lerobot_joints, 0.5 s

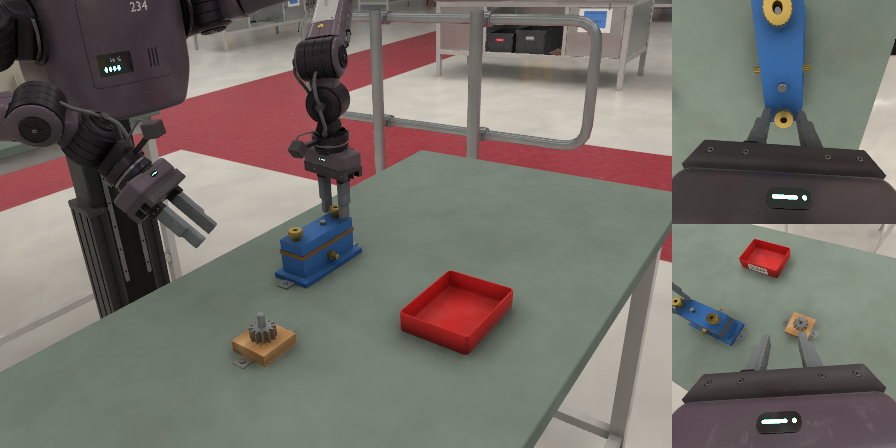R joints 52 66 -66 127 -41 -29 -87, 495 -121 177, 58 40 -71, 57 -82 0, 39. L joints 106 38 -127 104 -61 6 -118, 465 191 96, 0 0 -100, -100 3 0, 37. Torso joints 829. Base. Camera 1230 -542 552, -66 63 -42, 71 70 -6
{"right_j1.pos": 52.4, "right_j2.pos": 66.1, "right_j3.pos": -66.4, "right_j4.pos": 127.0, "right_j5.pos": -41.3, "right_j6.pos": -29.2, "right_j7.pos": -87.5, "right_grip.pos": 35, "left_j1.pos": 106.3, "left_j2.pos": 37.5, "left_j3.pos": -127.3, "left_j4.pos": 103.7, "left_j5.pos": -60.7, "left_j6.pos": 6.3, "left_j7.pos": -118.4, "left_grip.pos": 33, "t1.pos": 828.6, "forward.pos": 0.0, "left.pos": 0.0, "turn_left.pos": 0.0}

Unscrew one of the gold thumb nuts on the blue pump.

{"right_j1.pos": 52.5, "right_j2.pos": 66.1, "right_j3.pos": -66.4, "right_j4.pos": 127.1, "right_j5.pos": -41.4, "right_j6.pos": -29.2, "right_j7.pos": -87.4, "right_grip.pos": 35, "left_j1.pos": 108.4, "left_j2.pos": 36.2, "left_j3.pos": -130.1, "left_j4.pos": 104.2, "left_j5.pos": -58.6, "left_j6.pos": 7.4, "left_j7.pos": -145.5, "left_grip.pos": 0, "t1.pos": 828.6, "forward.pos": 0.1, "left.pos": 0.1, "turn_left.pos": 0.0}
